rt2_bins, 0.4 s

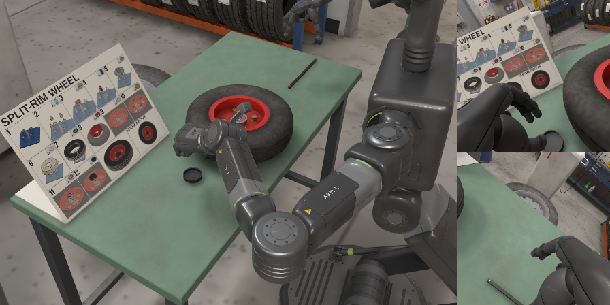R 380 -378 181, -5 10 -99, 100 -3 -5, 90, tips 15 -7 124, 24 97 127, 6 100 125, -10 41 66, -21 39 60. L 486 200 111, 15 -32 -94, -96 17 -21, 25, tips 15 -27 124, 24 -67 126, 7 -67 125, -10 -40 66, -21 -39 59. Base. Camera 42 1039 940, 29 -69 -66, -92 -39 0

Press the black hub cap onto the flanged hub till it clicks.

0 121 102 119 114 121 134 15 128 128 128 128 128 128 128 128 128 128 128 128 128 128 128 134 125 112 153 140 133 161 128 132 128 128 124 128 128 125 128 128 128 128 128 128 128 128 128 128
